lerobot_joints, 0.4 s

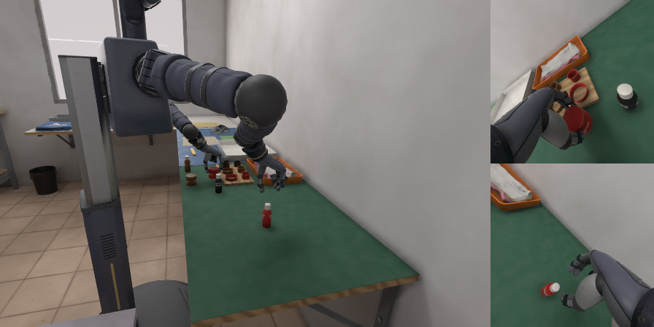R joints 69 77 -108 136 17 -62 90, 390 -288 156, 0 0 -100, 99 -11 0, 44, tips 15 18 124, 23 76 125, 6 77 126, -10 40 66, -21 39 60. L joints 52 53 -102 125 5 -66 91, 389 165 71, 0 -1 -100, -99 12 0, 45, tips 15 -15 124, 24 -75 125, 6 -74 125, -10 -41 56, -22 -41 51. Torso joints 815. Base. Camera -120 -930 522, 51 80 -33, 85 -53 3
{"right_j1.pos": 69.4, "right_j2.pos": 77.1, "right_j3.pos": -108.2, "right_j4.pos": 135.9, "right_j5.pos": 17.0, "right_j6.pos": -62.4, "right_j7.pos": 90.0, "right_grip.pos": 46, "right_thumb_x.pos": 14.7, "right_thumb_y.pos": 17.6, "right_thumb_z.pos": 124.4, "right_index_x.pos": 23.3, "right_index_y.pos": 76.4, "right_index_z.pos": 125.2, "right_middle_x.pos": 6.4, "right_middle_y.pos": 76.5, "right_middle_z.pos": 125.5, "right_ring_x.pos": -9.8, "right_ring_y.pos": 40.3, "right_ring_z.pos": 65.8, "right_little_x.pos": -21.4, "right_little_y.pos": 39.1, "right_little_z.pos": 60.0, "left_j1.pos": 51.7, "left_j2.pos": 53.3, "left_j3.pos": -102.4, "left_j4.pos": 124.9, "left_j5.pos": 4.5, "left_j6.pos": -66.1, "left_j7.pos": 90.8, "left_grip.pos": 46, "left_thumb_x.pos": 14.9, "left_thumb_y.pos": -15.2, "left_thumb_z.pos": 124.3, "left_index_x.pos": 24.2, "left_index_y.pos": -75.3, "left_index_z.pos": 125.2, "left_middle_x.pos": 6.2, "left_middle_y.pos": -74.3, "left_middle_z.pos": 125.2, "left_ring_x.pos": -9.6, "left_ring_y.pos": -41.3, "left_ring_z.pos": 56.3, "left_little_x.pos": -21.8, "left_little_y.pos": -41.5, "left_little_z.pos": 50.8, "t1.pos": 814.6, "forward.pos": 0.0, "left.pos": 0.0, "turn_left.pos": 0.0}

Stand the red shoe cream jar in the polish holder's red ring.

{"right_j1.pos": 69.4, "right_j2.pos": 77.1, "right_j3.pos": -108.2, "right_j4.pos": 135.9, "right_j5.pos": 17.0, "right_j6.pos": -62.4, "right_j7.pos": 90.0, "right_grip.pos": 46, "right_thumb_x.pos": 14.5, "right_thumb_y.pos": 16.7, "right_thumb_z.pos": 124.6, "right_index_x.pos": 23.3, "right_index_y.pos": 76.6, "right_index_z.pos": 125.3, "right_middle_x.pos": 6.4, "right_middle_y.pos": 77.0, "right_middle_z.pos": 125.0, "right_ring_x.pos": -10.2, "right_ring_y.pos": 40.3, "right_ring_z.pos": 65.7, "right_little_x.pos": -21.2, "right_little_y.pos": 39.2, "right_little_z.pos": 60.2, "left_j1.pos": 54.9, "left_j2.pos": 50.7, "left_j3.pos": -99.9, "left_j4.pos": 122.8, "left_j5.pos": 10.6, "left_j6.pos": -66.5, "left_j7.pos": 87.7, "left_grip.pos": 31, "left_thumb_x.pos": 16.8, "left_thumb_y.pos": -38.1, "left_thumb_z.pos": 120.3, "left_index_x.pos": 22.8, "left_index_y.pos": -63.7, "left_index_z.pos": 123.3, "left_middle_x.pos": 6.0, "left_middle_y.pos": -63.6, "left_middle_z.pos": 122.2, "left_ring_x.pos": -10.6, "left_ring_y.pos": -42.2, "left_ring_z.pos": 55.7, "left_little_x.pos": -21.3, "left_little_y.pos": -41.1, "left_little_z.pos": 51.5, "t1.pos": 814.6, "forward.pos": 0.0, "left.pos": 0.0, "turn_left.pos": 0.0}
